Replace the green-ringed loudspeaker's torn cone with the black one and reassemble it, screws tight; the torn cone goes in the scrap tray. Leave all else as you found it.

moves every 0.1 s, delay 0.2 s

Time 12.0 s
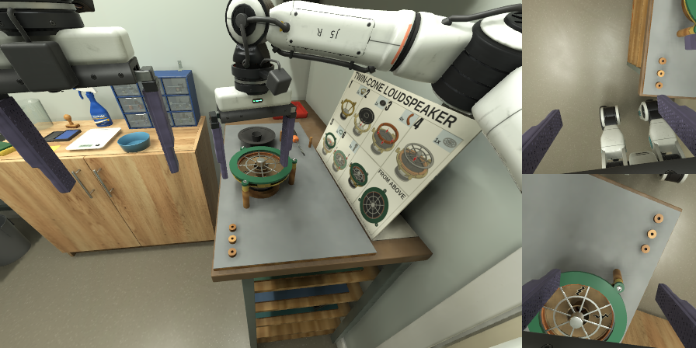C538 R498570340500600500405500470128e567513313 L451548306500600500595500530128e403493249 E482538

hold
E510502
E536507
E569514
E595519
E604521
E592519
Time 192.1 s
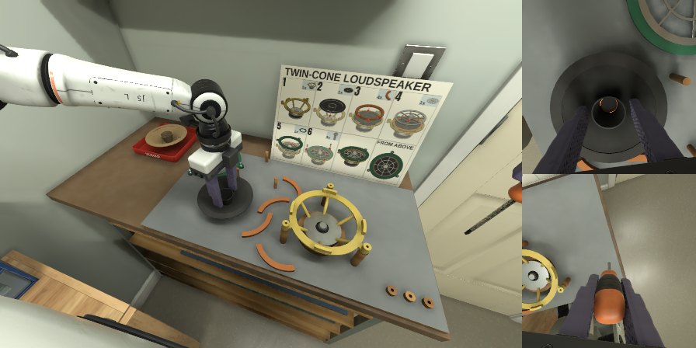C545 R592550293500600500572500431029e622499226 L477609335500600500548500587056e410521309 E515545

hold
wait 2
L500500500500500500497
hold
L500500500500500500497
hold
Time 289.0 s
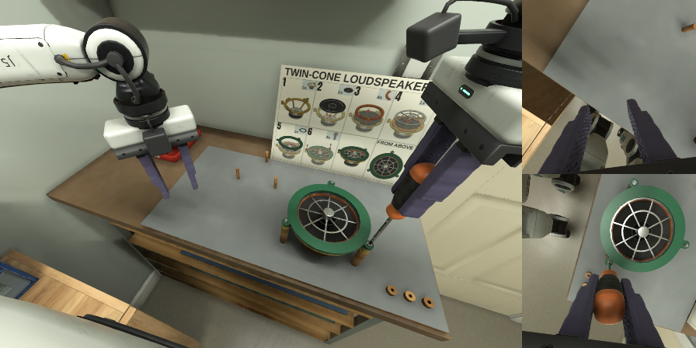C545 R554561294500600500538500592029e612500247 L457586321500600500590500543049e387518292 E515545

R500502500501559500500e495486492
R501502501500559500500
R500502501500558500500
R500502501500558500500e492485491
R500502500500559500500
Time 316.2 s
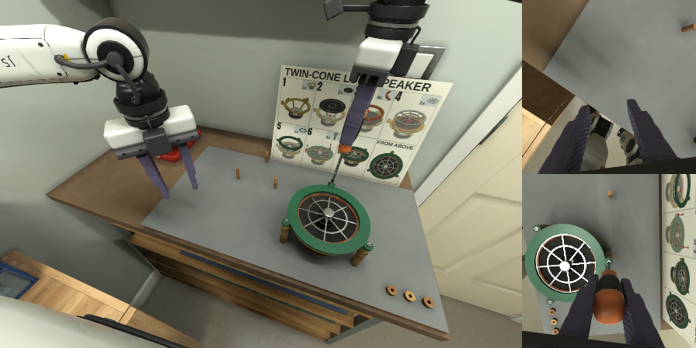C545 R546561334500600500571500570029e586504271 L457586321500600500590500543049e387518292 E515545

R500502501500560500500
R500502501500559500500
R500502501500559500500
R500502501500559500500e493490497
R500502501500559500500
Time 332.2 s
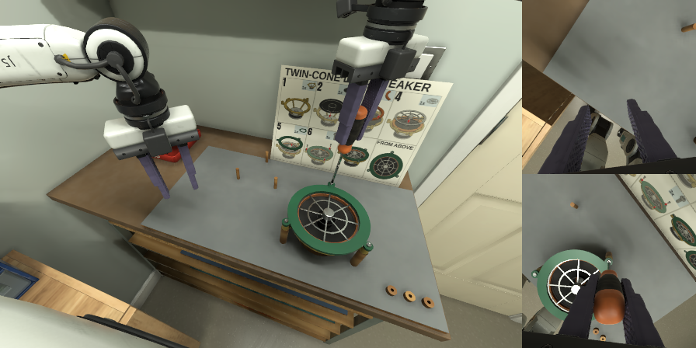C545 R546562334500600500599500517029e585503271 L457586321500600500590500543049e387518292 E515545

R500502500500558500500
R500502500500559500500e495490496
R500502500500559500500
R500502501500558500500
R500502501500558500500
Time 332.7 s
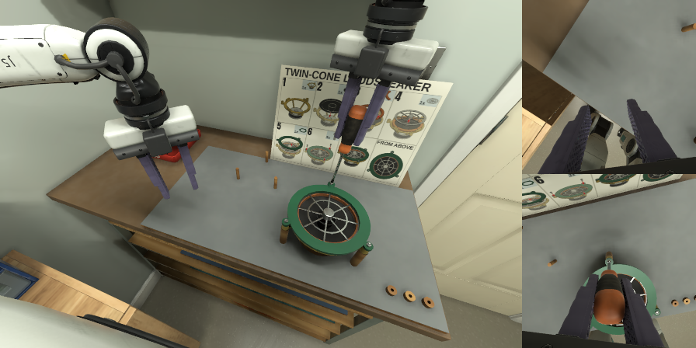C545 R546561334500600500560500420029e583498269 L457586321500600500590500543049e387518292 E515545

R501502500500559500500
R500501500500554500500
R500499500500534500500
R500496501500508499500
R500495501500478500500e499499500
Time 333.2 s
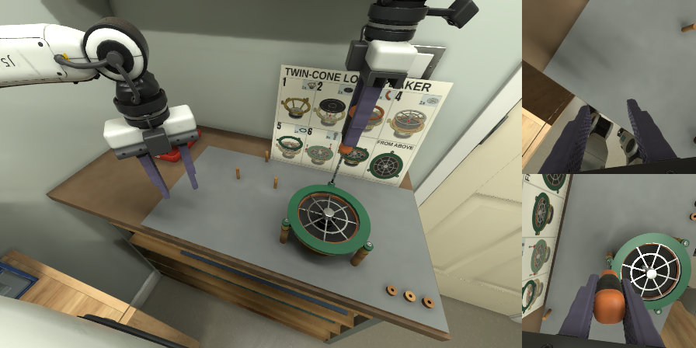C545 R546561334500600500471500404029e581495268 L457586321500600500590500543049e387518292 E515545

R500496500500454500500
R500498500500445500500
R500500500500443500500
R500500500500443500500
R500500500500443500500
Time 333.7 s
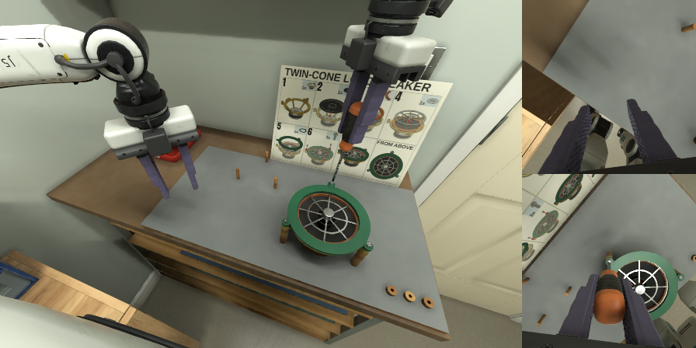C545 R546560334500600500547500412029e582498269 L457586321500600500590500543049e387518292 E515545

R499500500500442500500
R500500500500442500500
R500500499500443500500
R500500499500443500500e503505501
R500501500500443500500
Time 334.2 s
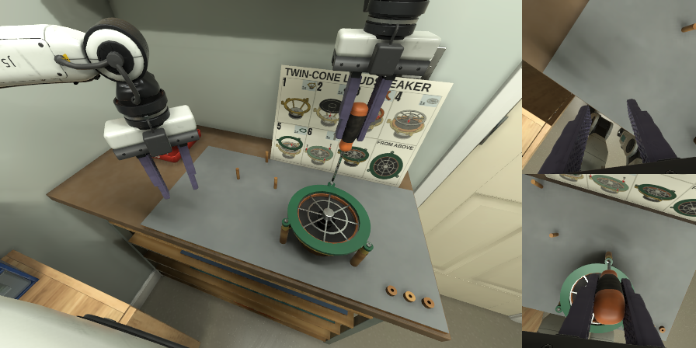C545 R546560334500600500600500501029e585502271 L457586321500600500590500543049e387518292 E515545

R500500500500443500500
R500500500500442500500
R500500500500442500500
R500500500499443500500
R500500499499443500500e501505502
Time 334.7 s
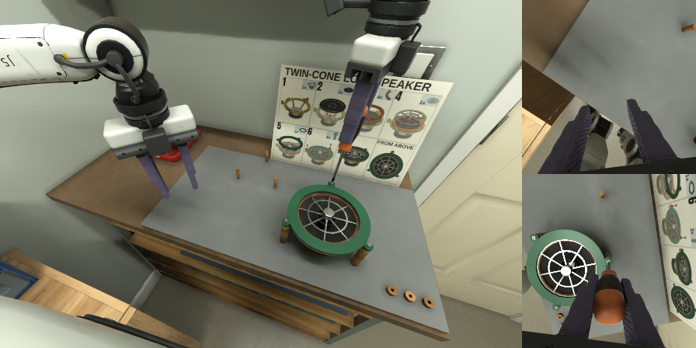C545 R546560334500600501545499589029e586506272 L457586321500600500590500543049e387518292 E515545

R500500500500442500500
R501501500500442500500
R500501500500443500500
R500500500500443500500
R500500500500442500500
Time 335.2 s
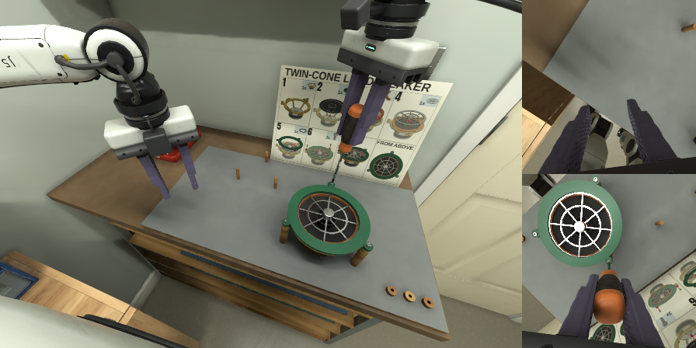C545 R546561334500600500442500581029e587510273 L457586321500600500590500543049e387518292 E515545

R500500500500446500500e500502501
R500503500500467500500
R500505500500489500500
hold
R500502500
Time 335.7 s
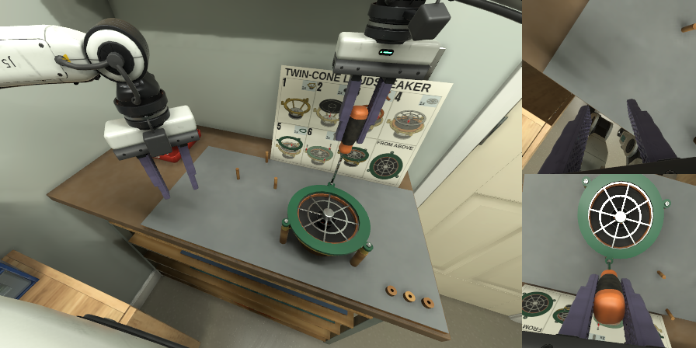C545 R546562334500600500402500522029e588512274 L457586321500600500590500543049e387518292 E515545

hold
hold
R500502500500524500500
R500502500500548500500
R500502500500557500500
R500502500500559500500
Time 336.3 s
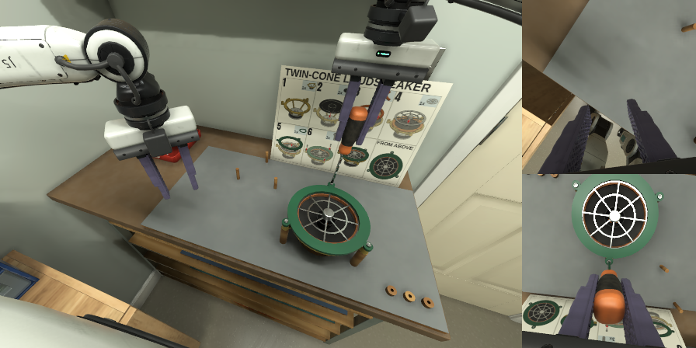C545 R546562334500600500415500553029e588511274 L457586321500600500590500543049e387518292 E515545

R500502500500559500500
R500502500500558500500e498492498
R500502500500558500500
R499502500500559500500
R499502501499559499500
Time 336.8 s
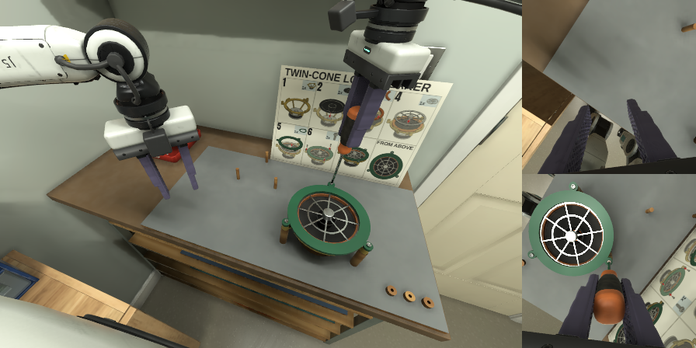C545 R546562334500600500508500600029e588508273 L457586321500600500590500543049e387518292 E515545

R500502501499558500500
R500502500500558500500
R500502500500559500500e498491496
R500502500500559500500
R500502500500559500500
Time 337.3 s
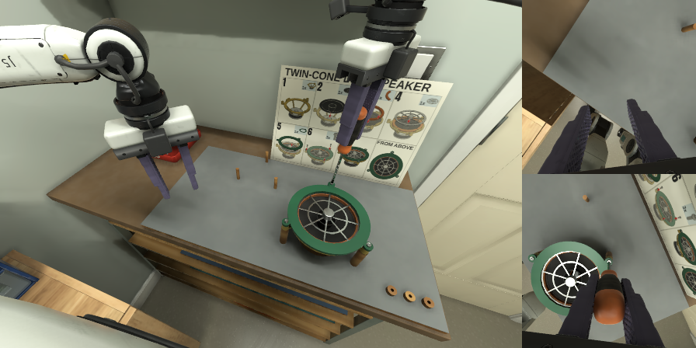C545 R546562334500600500592500538029e586504272 L457586321500600500590500543049e387518292 E515545

R500502500500558500500
R500502501500558500500
R500502501500558500500
R500502501500558500500e494490496
R500502500500558499500
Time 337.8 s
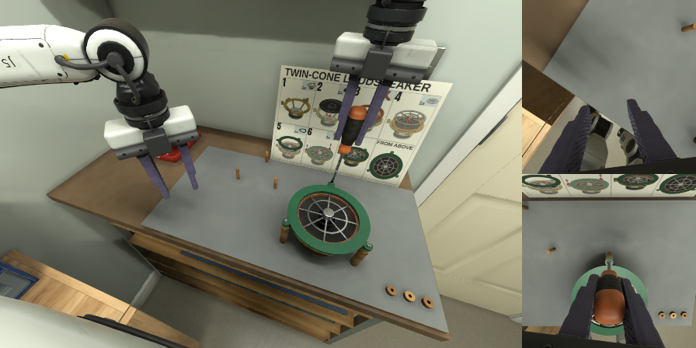C545 R546562334500600500576500435029e584501270 L457586321500600500590500543049e387518292 E515545

R500502500500558499500
R501502500500559500500
R501501500500555500500
R500499500500534500500
R500496501500508499500
